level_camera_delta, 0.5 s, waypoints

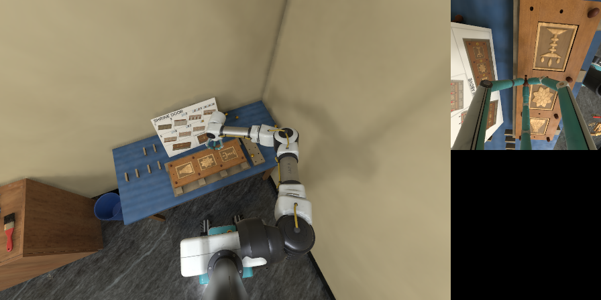R -75 1119 553, -10 99 -4, -6 -5 -100, 9, tips 0 -11 198, 9 6 199, -10 5 199. Base. Camera 1235, 0 90 43, 100 0 0

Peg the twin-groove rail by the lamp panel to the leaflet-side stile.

R499516500500500497491t500512496i484491493m516490493 B500500500
